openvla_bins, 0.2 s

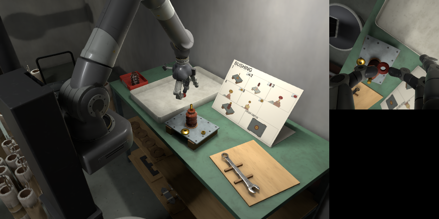R 93 -75 1287, 7 81 58, 44 -54 71, 23, tips 0 -26 158, 30 96 176, 0 20 160, -30 108 170. Base. Camera 885, -6 -81 -58

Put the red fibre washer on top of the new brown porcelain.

133 127 114 127 101 108 14 128 128 128 128 128 128 128 128 128 128 128 128 128 128 128
